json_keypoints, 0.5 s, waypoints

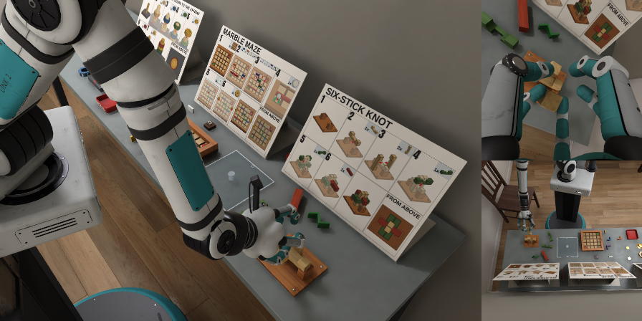R 512 -220 173, 75 18 -64, 4 -97 -24, 43, tips 0 -29 145, 27 -9 146, 18 24 146, -16 24 146, -28 -10 146. Base. Camera 210 -630 862, 31 66 -69, 91 -42 0
{"arm": {"points": [422.6, -242.5, 249.9, 510.9, -189.9, 180.5, 513.3, -250.9, 165.7], "thumb": [0.0, -29.4, 145.4], "index": [27.3, -8.8, 146.0], "middle": [17.6, 23.9, 145.7], "ring": [-16.0, 24.3, 146.1], "little": [-27.9, -10.4, 146.0]}, "base": [0.0, 0.0, 0.000]}

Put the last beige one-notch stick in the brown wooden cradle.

{"arm": {"points": [429.6, -240.3, 221.2, 517.8, -187.9, 151.6, 520.1, -248.2, 136.9], "thumb": [0.0, -29.5, 145.4], "index": [27.0, -8.6, 145.9], "middle": [17.6, 23.7, 145.7], "ring": [-16.5, 21.9, 145.8], "little": [-26.9, -8.4, 145.5]}, "base": [0.0, -0.1, 0.000]}
